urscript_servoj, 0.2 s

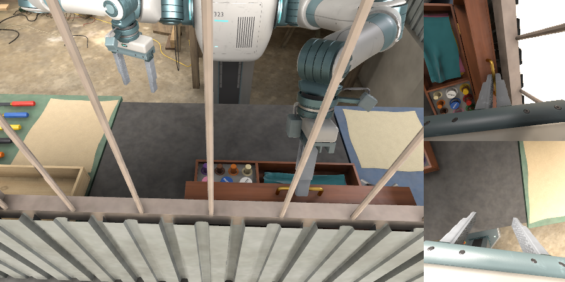R joints 126 61 -100 129 -64 96 -92, 421 -303 189, 0 0 -100, -35 -94 0, 90. L joints 113 17 -98 61 -86 82 -47, 825 126 254, 40 0 -92, 92 0 40, 8. Torso joints 553. Base. Camera 1144 -45 784, -64 -3 -77, -3 100 -1
servoj([2.1985, 1.0686, -1.7503, 2.2571, -1.1084, 1.6720, -1.5992]) # right
rq_move(77) # right
servoj([1.9702, 0.2973, -1.7100, 1.0598, -1.5097, 1.4380, -0.8146]) # left
rq_move(240) # left
set_torso([0.553])
set_base([0.000, 0.000, 0.0000])

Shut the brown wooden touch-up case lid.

servoj([2.1983, 1.0691, -1.7505, 2.2581, -1.1093, 1.6715, -1.5989]) # right
servoj([2.0045, 0.3681, -1.7260, 1.2473, -1.5269, 1.4109, -0.6956]) # left
rq_move(244) # left
